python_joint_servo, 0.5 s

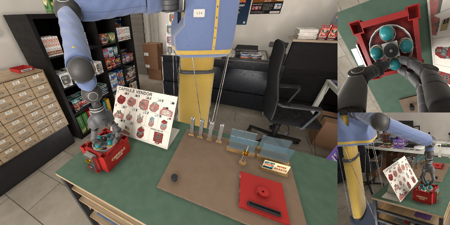R joints 82 62 -108 94 -65 -5 -16, 699 -531 127, -1 1 -100, -72 69 1, 20, tips 0 -22 175, 15 22 177, -15 21 177. Torso joints 919. Base. Camera 1244 -208 650, -84 -4 -55, -3 100 -2
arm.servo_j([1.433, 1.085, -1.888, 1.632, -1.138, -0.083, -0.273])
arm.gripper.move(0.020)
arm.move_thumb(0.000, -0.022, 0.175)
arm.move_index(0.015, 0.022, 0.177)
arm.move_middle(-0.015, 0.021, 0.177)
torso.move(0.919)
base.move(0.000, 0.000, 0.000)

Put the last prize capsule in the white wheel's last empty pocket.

arm.gripper.move(0.027)
arm.move_thumb(0.000, -0.025, 0.176)
arm.move_index(0.015, 0.025, 0.177)
arm.move_middle(-0.015, 0.024, 0.177)
